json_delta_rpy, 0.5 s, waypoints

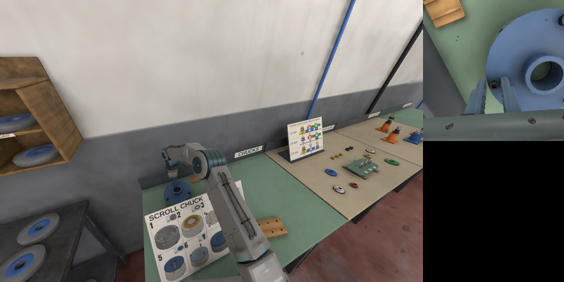R 642 324 90, 0 0 -100, -99 -10 0, 21. Base. Camera 13 144 773, 85 -6 -53, -7 -100 0

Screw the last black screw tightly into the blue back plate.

{"arm": {"position": {"x": 0.0, "y": 1.0, "z": 0.0}, "rotation": {"roll": 0.0, "pitch": 0.1, "yaw": 68.8}}}
